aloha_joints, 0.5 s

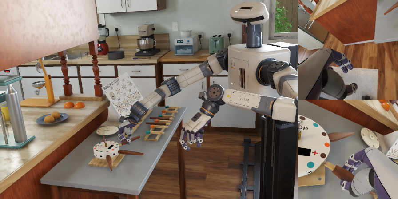R joints 62 25 -73 69 28 -93 106, 668 -238 856, 3 1 -100, 46 -89 1, 19, tips 15 29 124, 24 64 125, 6 64 125, -10 43 56, -22 42 51. L joints 69 70 -70 127 53 -74 59, 502 270 1018, 0 0 -100, -100 -1 0, 32, tips 15 -24 124, 24 -70 125, 6 -70 125, -10 -40 66, -21 -39 59. Torso joints 729. Base. Camera 971 1362 1593, -26 -92 -30, -95 29 -8
[1.212, 1.214, -1.223, 2.210, 0.931, -1.296, 1.036, 0.33, 0.015, -0.024, 0.124, 0.024, -0.070, 0.125, 0.006, -0.070, 0.125, -0.010, -0.040, 0.066, -0.021, -0.039, 0.059, 1.080, 0.437, -1.274, 1.212, 0.494, -1.629, 1.845, 0.20, 0.015, 0.029, 0.124, 0.024, 0.064, 0.125, 0.006, 0.064, 0.125, -0.010, 0.043, 0.056, -0.022, 0.042, 0.051, 0.729, 0.000, 0.000, 0.000]

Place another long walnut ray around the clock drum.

[1.210, 1.214, -1.225, 2.210, 0.928, -1.294, 1.037, 0.33, 0.015, -0.023, 0.124, 0.024, -0.069, 0.125, 0.006, -0.070, 0.125, -0.010, -0.040, 0.066, -0.022, -0.039, 0.059, 1.105, 0.401, -1.299, 1.142, 0.509, -1.598, 1.842, 0.05, 0.017, 0.048, 0.118, 0.022, 0.053, 0.122, 0.005, 0.056, 0.122, -0.010, 0.043, 0.055, -0.022, 0.042, 0.051, 0.730, 0.000, 0.000, 0.000]
